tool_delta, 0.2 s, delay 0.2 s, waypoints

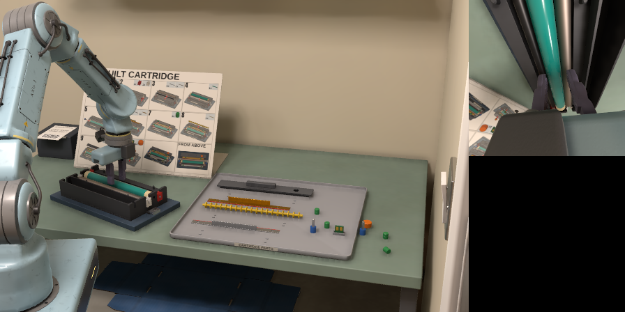R -306 679 1568, -3 100 -3, -59 -4 -80, 29. Base. Camera 1529, -1 37 93, 100 2 0

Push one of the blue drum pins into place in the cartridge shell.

R548489459505491505493 B500500500
